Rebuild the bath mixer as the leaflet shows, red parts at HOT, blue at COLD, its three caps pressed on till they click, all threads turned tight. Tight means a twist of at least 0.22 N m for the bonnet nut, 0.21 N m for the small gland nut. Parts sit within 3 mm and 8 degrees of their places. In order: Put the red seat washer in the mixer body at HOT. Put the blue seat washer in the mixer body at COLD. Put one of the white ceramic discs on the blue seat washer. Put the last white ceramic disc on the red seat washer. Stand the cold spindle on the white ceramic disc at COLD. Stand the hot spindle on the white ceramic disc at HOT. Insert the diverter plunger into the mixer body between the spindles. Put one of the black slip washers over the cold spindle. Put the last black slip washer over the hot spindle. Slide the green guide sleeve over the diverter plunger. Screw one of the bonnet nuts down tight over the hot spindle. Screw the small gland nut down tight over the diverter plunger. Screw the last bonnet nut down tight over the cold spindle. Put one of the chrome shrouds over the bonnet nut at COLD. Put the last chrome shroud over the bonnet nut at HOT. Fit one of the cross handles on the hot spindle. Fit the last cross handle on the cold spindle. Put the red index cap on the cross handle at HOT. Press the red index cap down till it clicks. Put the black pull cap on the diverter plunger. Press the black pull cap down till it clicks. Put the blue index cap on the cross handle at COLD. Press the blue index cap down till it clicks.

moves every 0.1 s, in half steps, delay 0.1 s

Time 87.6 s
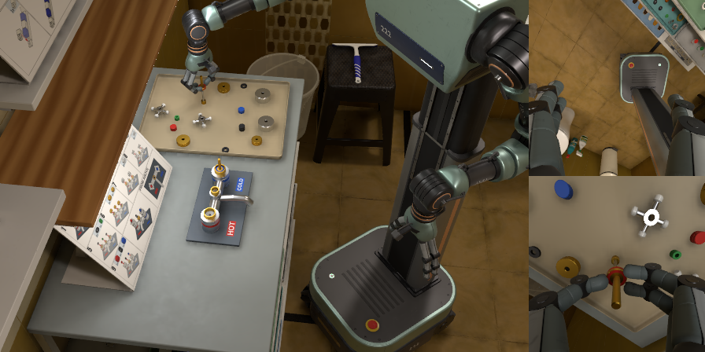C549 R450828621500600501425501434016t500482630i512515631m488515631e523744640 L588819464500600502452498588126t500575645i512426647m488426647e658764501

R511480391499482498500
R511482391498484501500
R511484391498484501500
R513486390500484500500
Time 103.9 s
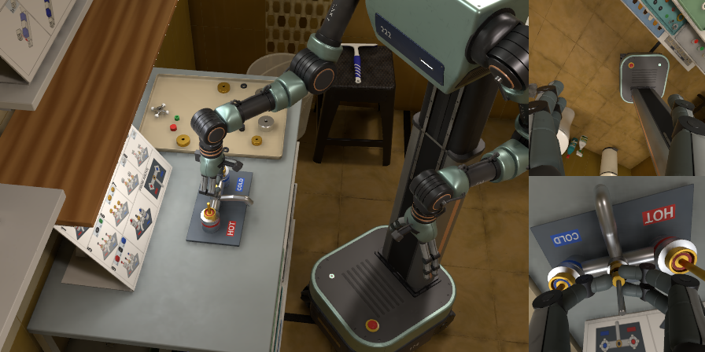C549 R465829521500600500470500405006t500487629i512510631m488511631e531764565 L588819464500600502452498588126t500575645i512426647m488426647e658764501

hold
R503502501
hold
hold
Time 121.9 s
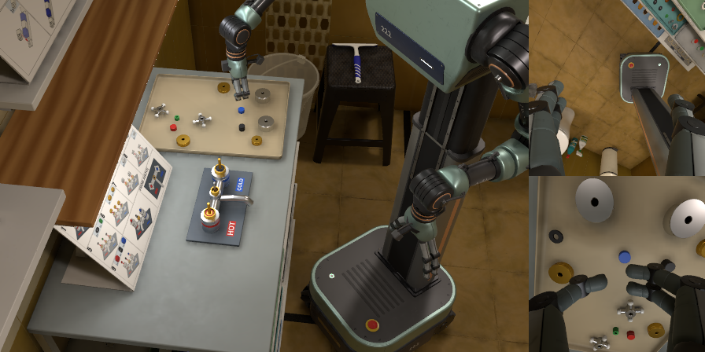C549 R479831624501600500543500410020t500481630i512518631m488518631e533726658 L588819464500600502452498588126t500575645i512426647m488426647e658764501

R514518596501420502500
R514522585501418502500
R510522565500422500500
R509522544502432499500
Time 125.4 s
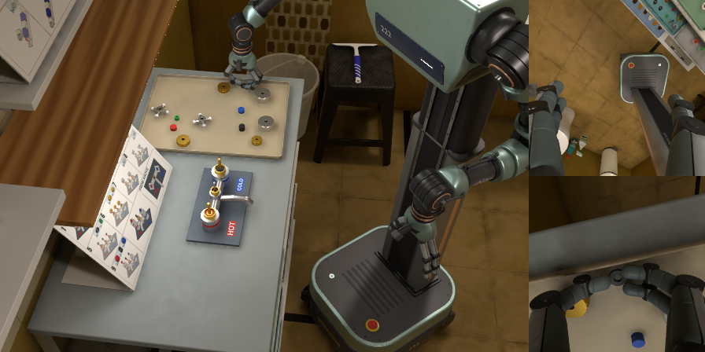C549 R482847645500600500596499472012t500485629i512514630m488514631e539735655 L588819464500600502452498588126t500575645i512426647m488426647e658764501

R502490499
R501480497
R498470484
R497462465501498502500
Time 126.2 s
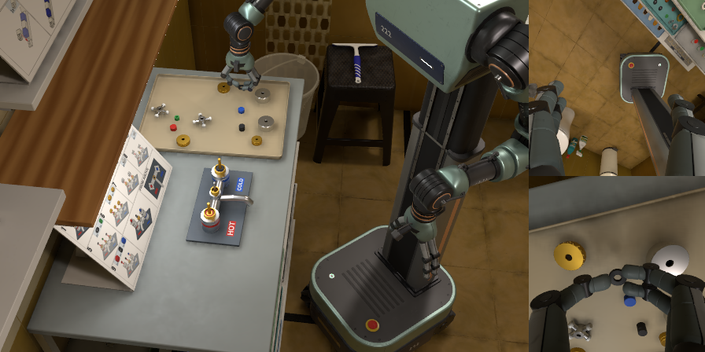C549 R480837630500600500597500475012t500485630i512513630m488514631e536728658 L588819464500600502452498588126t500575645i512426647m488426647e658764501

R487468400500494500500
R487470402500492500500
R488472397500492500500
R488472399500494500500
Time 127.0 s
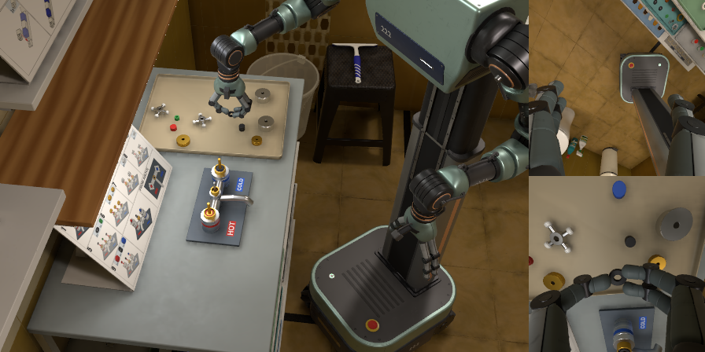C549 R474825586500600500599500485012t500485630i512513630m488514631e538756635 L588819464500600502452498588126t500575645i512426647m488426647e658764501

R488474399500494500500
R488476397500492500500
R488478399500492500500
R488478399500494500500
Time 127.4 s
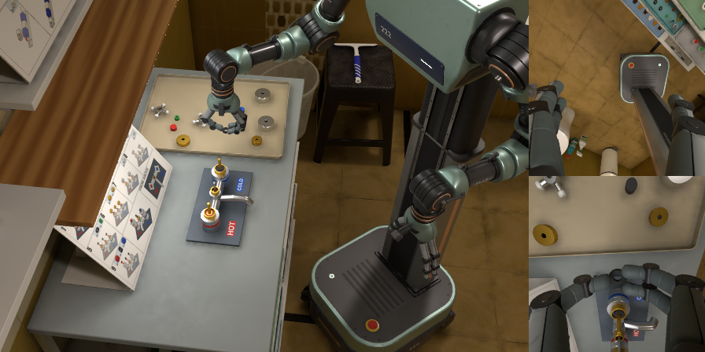C549 R471820564500600500600500490012t500485630i512513630m488514631e537767611 L588819464500600502452498588126t500575645i512426647m488426647e658764501

R489478401500494500500
R488478399500494500500
R488482399501492502500
R488482399499492503500
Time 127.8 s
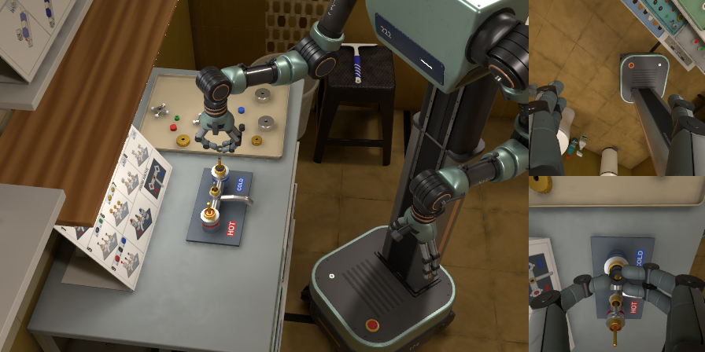C549 R468815542500600500600500495012t500485630i512513630m488514631e534769586 L588819464500600502452498588126t500575645i512426647m488426647e658764501

R488484397498494501500
R488488399500494500500
R488492397500492500500
R487498402500492500500
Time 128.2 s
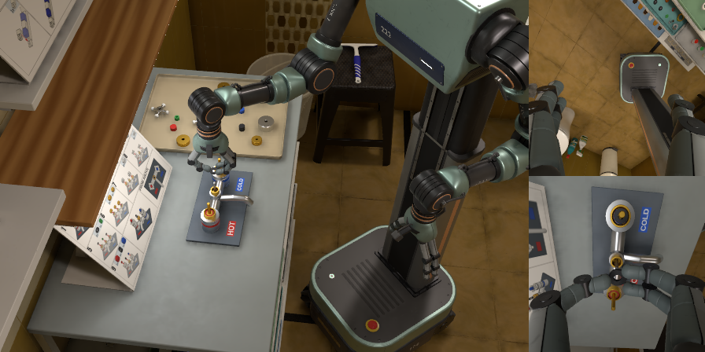C549 R464813517500600501600500501012t500485630i512513630m488514631e530762561 L588819463500600502452498588126t500575645i512426647m488426647e658764501

R490508414498494501500
R493518432499494503500
R497522458499494503500
R499520481498496501500
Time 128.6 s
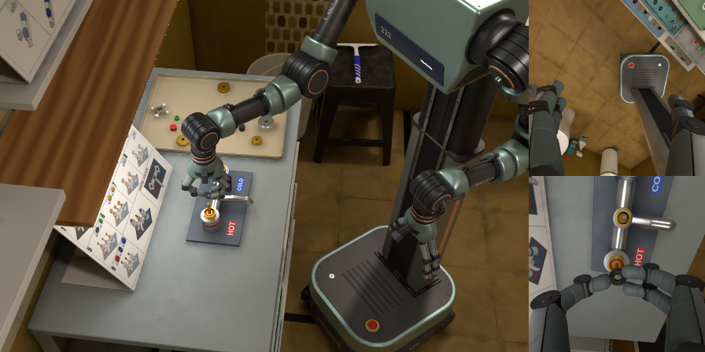C549 R462816501500600501600500506012t500485630i512513630m488514631e525754551 L588820463500600502452498588126t500575645i512426647m488426647e658764501

R500514496
hold
hold
hold
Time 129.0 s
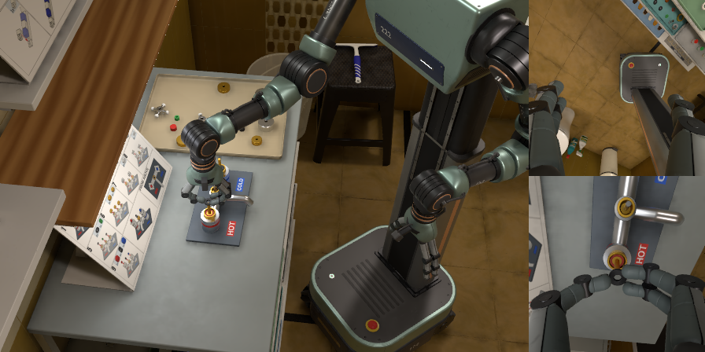C549 R462818500500600500600500507012t500485630i512513630m488514631e524754550 L588819464500600502452498588126t500575645i512426647m488426647e658764501

hold
R501498504
R500498504
R500498504
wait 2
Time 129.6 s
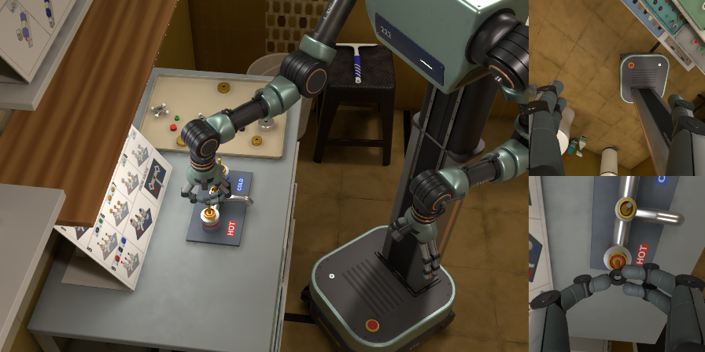C549 R462818501500600500600500507012t500485630i512513630m488514631e524754551 L588819464500600502452498588126t500575645i512426647m488426647e658764501

hold
L501500502
Re499506498 L501506502e497508499
R501496502e501516497 L501516502e499518498
R503496501e501526497 L503522501e499528498
Re501532497 L503528501e499532498
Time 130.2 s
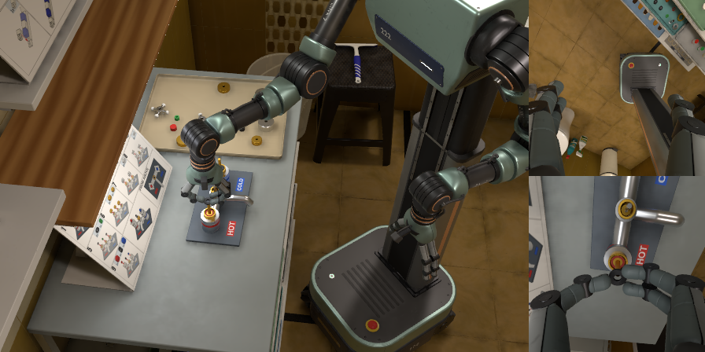C549 R462818501500600500600500507012t500485630i512513630m488514631e524755551 L588821464500600502452498588126t500575645i512426647m488426647e658766501

Re500534496 L501532502e499536498
Re499536496 L501536502e498540501
Re498534494 L501536502e497540499
Re498532494 L501534502e499538498
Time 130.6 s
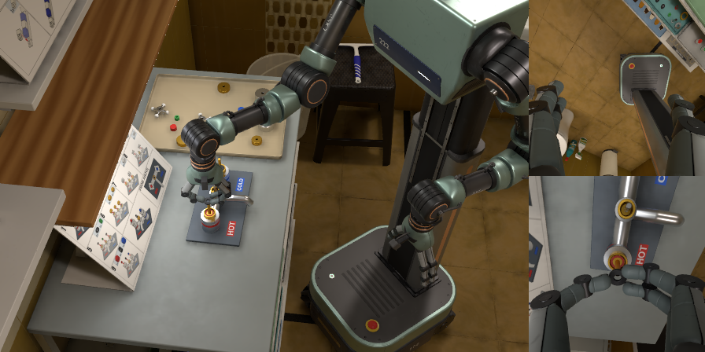C549 R462818501500600500600500507012t500485630i512513630m488514631e525765550 L588830464500600502452498588126t500575645i512426647m488426647e658776501

R501498502e498528494 L501530502e499534498
Re497522497 L503524501e499526498
L503518501e500520500
R503500501 L501508502
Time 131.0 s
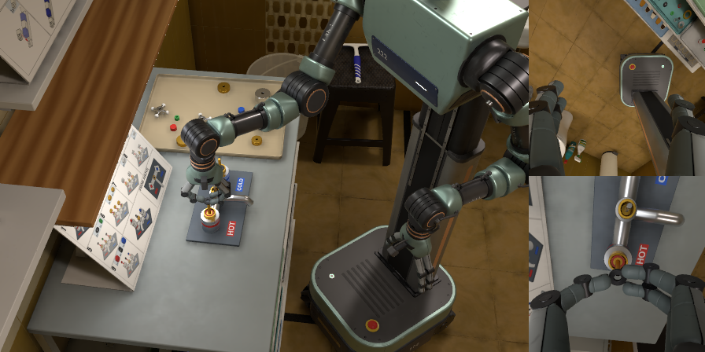C549 R462818501500600500600500507012t500485630i512513630m488514631e525770549 L588836463500600502452498588126t500575645i512426647m488426647e658781501

L501502502
hold
hold
hold
R501502502
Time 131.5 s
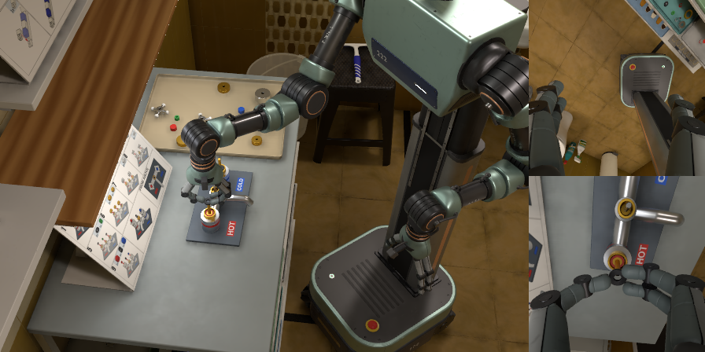C549 R462818501500600500600500507012t500485630i512513630m488514631e525770549 L588837464500600502452498588126t500575645i512426647m488426647e658782501

R501504502
R501506502
R501510502
R501508502
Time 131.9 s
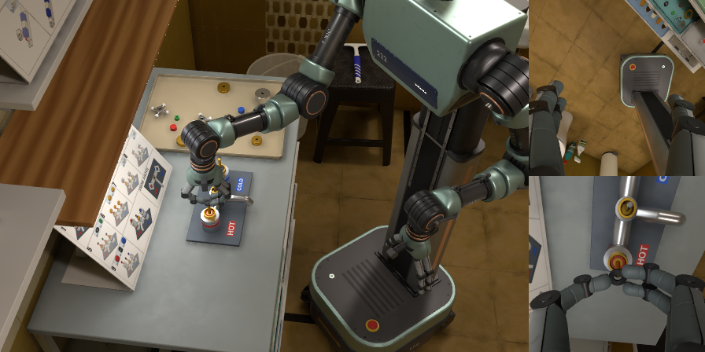C549 R462820501500600500600500507012t500485630i512513630m488514631e525770549 L588837464500600502452498588126t500575645i512426647m488426647e658782501

R501504502
hold
hold
hold
R503506501
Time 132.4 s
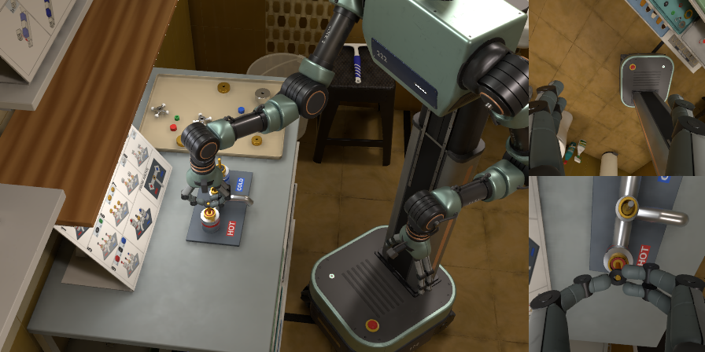C549 R462821501500600500600500507012t500485630i512513630m488514631e525771549 L588837464500600502452498588126t500575645i512426647m488426647e658782501

R503516501
R503526501
R501530504
R501528504
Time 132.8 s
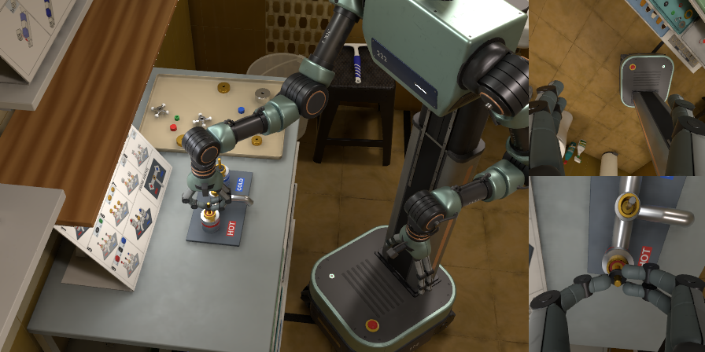C549 R462825501500600500600500507012t500485630i512513630m488514631e525771550 L588837463500600502452498588126t500575645i512426647m488426647e658782501

R501524502
R501516502
R501506502
hold
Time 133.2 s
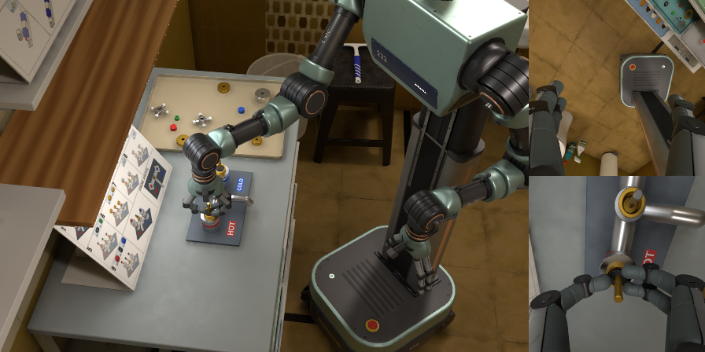C549 R462830501500600500600500507012t500485630i512513630m488514631e524771550 L588837464500600502452498588126t500575645i512426647m488426647e658782501

hold
Rt500504498i500497499
Rt500501499i500499499m500499499
Rt500499500i500501500m500501500
Rt500498500i500502500m500502500
Rt500496500i500504500m500504500
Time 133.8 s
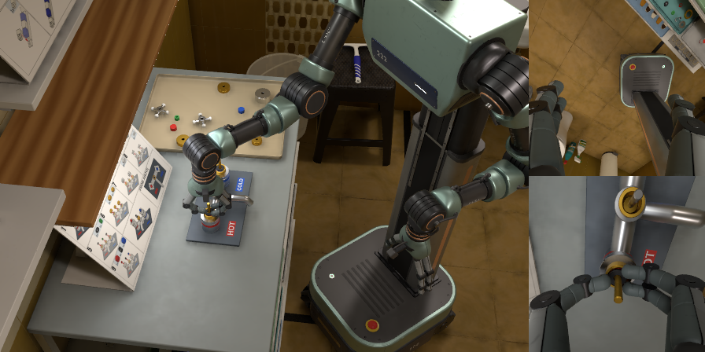C549 R462830501500600500600500507012t500484629i512514630m488514630e524771550 L588837464500600502452498588126t500575645i512426647m488426647e658782501

hold
hold
hold
Ri500501500
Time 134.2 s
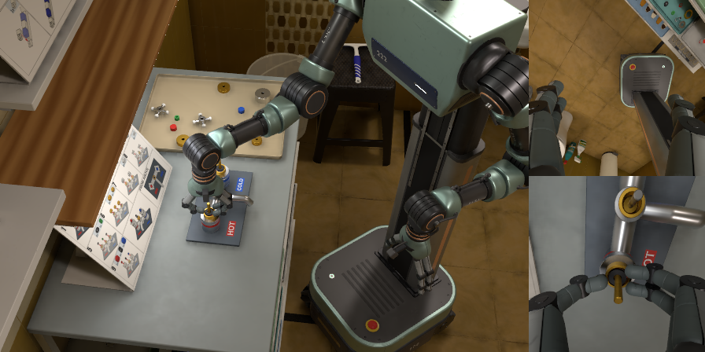C549 R462830501500600500600500507020t500481629i512518630m488518630e524771550 L588837464500600502452498588126t500575645i512426647m488426647e658782501

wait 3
R503484501t500502500i500499500m500499500
R501468502t500504498i500498499m500498499
R501446502t500501500i500499500m500499500
R498434511500502500500t500502499i500498499m500498499
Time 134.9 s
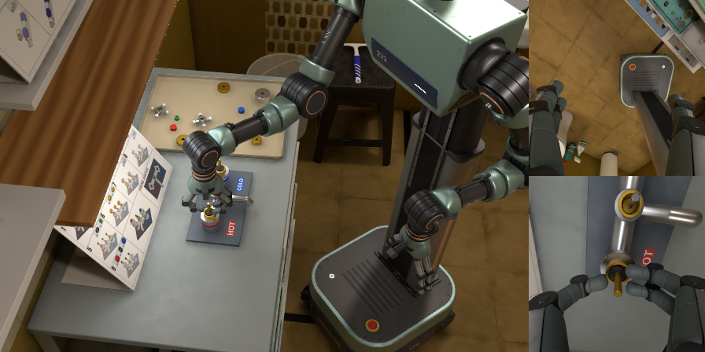C549 R462827501500600500600500507018t500482629i512517630m488517630e525771550 L588837463500600502452498588126t500575645i512426647m488426647e658782501

R490446545500518500500t500499501i500500501m500500501
R478470580500538500500
R471490602500556500500
R470502604499568498500
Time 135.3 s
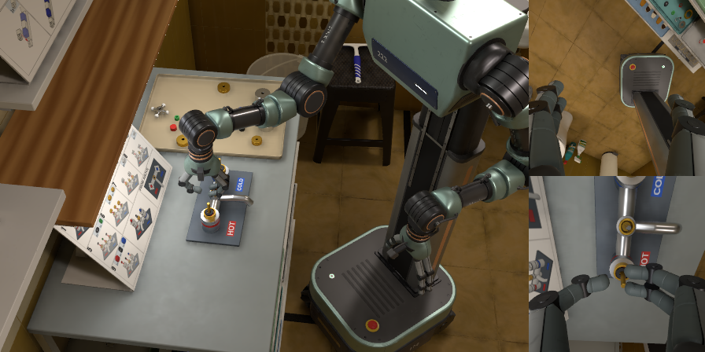C549 R459816509499600500600501493017t500483629i512517630m488517631e523773555 L588837463500600502452498588126t500575645i512426647m488426647e658782501

R471510602499572498500
R470514600502574499500
R472516599502574499500
R471516597500574500500
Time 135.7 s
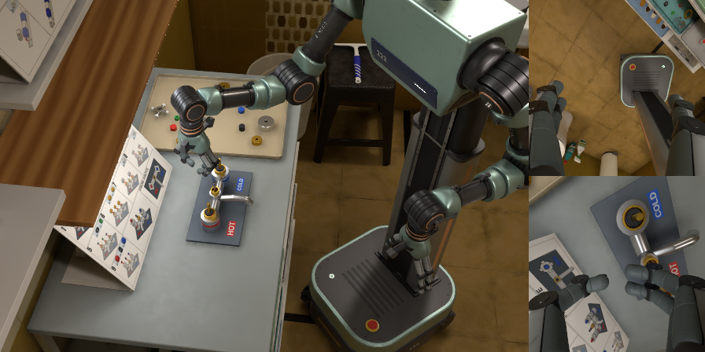C549 R452819534500600500578500438017t500482629i512517631m488517631e518778576 L588837464500600502452498588126t500575645i512426647m488426647e658782501

R471520602500576500500
R473520601500574500500
R473520601501574502500
R472522599501574502500
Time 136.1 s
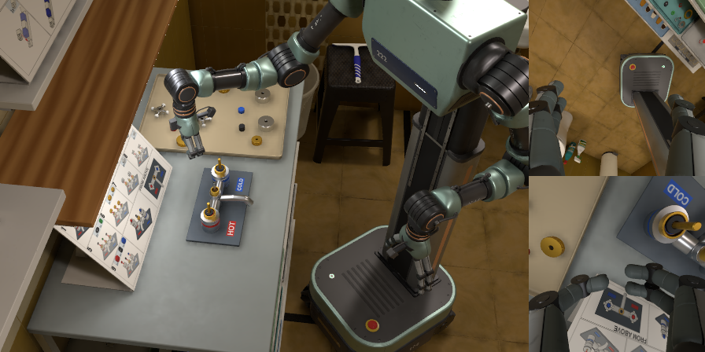C549 R446823553501600500540500408017t500482629i512517631m488517631e515777590 L588837464500600502452498588126t500575645i512426647m488426647e658782501

R473522596500574500500
R473522596500574500500
R471524597500576500500
R472526599500576500500
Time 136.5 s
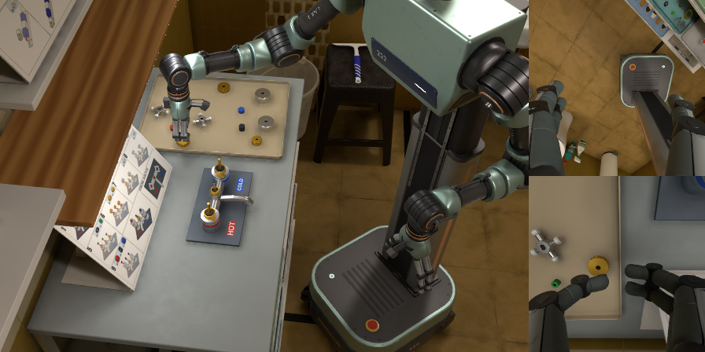C549 R440828574500600500485500401017t500482629i512517631m488517631e512773606 L588837464500600502452498588126t500575645i512426647m488426647e658782501

R473526596500574500500
R474526594501574502500
R478524582501572502500
R482522569501572502500
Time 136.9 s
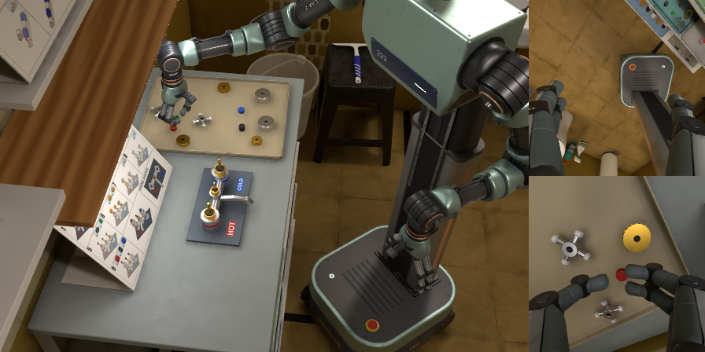C549 R433834596501600500434500425017t500482629i512517631m488517631e510768615 L588837464500600502452498588126t500575645i512426647m488426647e658782501

R488516546501560502500
R494514528500548500500
R498506511500526500500
hold
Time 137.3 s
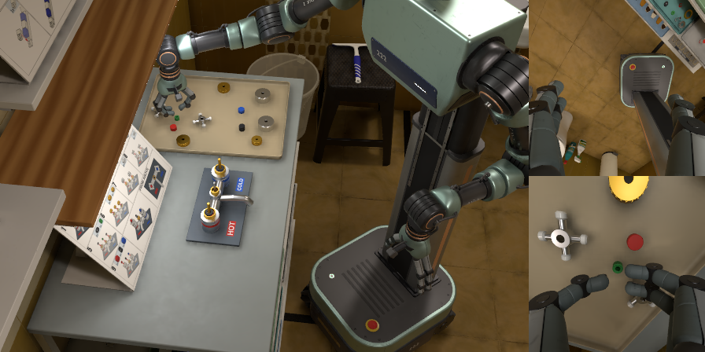C549 R430839607501600499408500462017t500482629i512517631m488517631e507765617 L588837464500600502452498588126t500575645i512426647m488426647e658782501

hold
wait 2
R504498499
R505498496
hold
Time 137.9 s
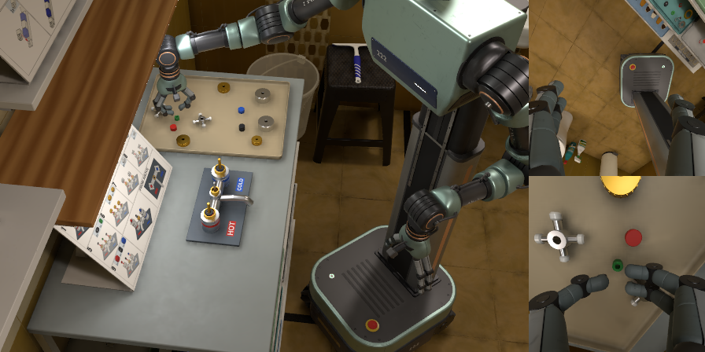C549 R430839607501600500406500465017t500482629i512517631m488517631e507765617 L588837464500600502452498588126t500575645i512426647m488426647e658782501

hold
hold
R502504499
R502514499
R503520497
